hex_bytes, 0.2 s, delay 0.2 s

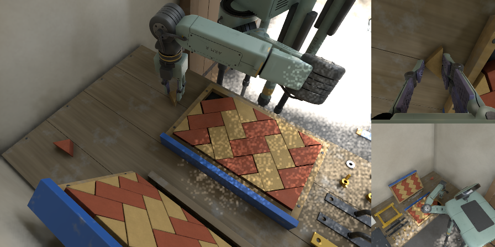R -44 564 488, 0 100 0, 93 0 -36, 34. Base. Camera 1454, -1 84 54, 100 1 0

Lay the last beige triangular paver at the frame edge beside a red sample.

80682D6C18017FF73AC77800800800
